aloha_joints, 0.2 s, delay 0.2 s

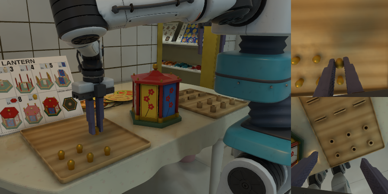R joints 117 67 -104 121 -75 95 -92, 368 -289 289, 0 0 -100, -56 -83 0, 100. L joints 71 68 -91 106 77 -74 40, 410 352 69, 0 0 -100, 0 -100 0, 20. Torso joints 393. Base. Camera -203 745 391, 67 -69 -28, -71 -70 1
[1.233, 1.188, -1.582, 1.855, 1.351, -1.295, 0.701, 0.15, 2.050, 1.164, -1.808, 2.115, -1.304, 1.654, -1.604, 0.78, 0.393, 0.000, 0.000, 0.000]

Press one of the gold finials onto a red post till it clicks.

[1.399, 1.130, -1.513, 1.957, 1.466, -1.509, 0.831, 0.00, 2.048, 1.165, -1.809, 2.116, -1.306, 1.652, -1.604, 0.78, 0.394, 0.000, 0.000, 0.000]
